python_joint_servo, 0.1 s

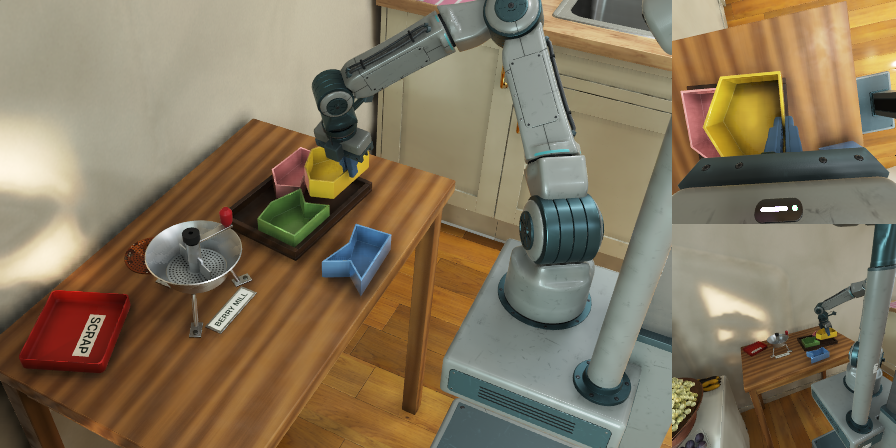R joints 57 48 68 110 -65 72 -44, 522 -133 104, -3 -28 -96, -99 12 0, 4. Torso joints 516. Base. Camera -60 1025 1051, 36 -67 -65, -88 -47 0
arm.servo_j([0.992, 0.841, 1.189, 1.913, -1.136, 1.258, -0.761])
arm.gripper.move(0.004)
torso.move(0.516)
base.move(0.000, 0.000, 0.000)

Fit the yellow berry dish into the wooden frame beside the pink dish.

arm.servo_j([0.990, 0.844, 1.184, 1.916, -1.143, 1.251, -0.754])
arm.gripper.move(0.000)
